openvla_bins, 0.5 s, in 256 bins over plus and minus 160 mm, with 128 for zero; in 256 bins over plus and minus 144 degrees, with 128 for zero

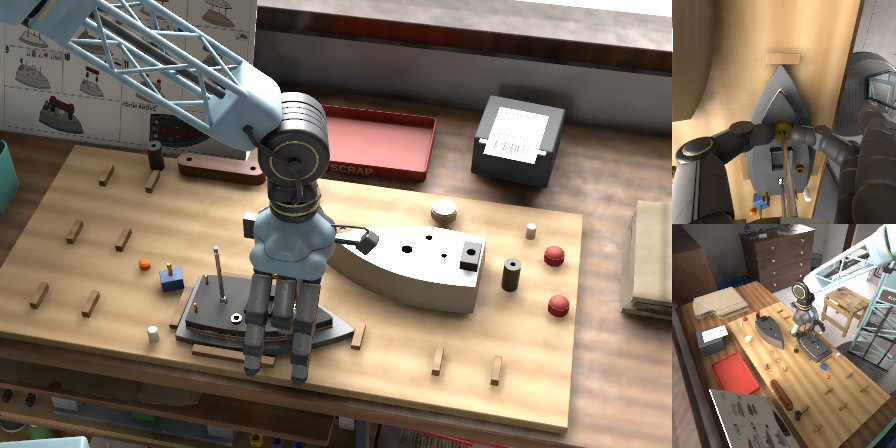R -51 115 1356, -1 76 65, -24 63 -74, 17, tips 0 -23 157, 30 98 175, 0 18 159, -30 99 175. Base. Camera 1088, -2 -71 -71

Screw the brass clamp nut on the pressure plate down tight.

128 128 128 128 131 131 5 128 128 128 128 126 129 128 128 128 128 126 129 128 128 128
